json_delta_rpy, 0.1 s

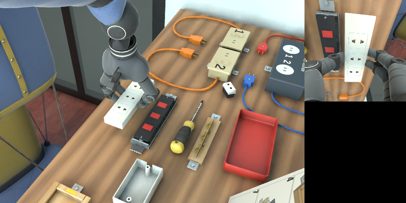R 447 200 63, -10 17 -98, -96 -28 5, 46, tips 0 -34 176, 15 34 178, -15 34 178. Base. Camera 890 -241 660, -46 55 -70, 76 65 1

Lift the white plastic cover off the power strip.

{"arm": {"position": {"x": -3.1, "y": -1.1, "z": -10.6}, "grip": 0.20}}
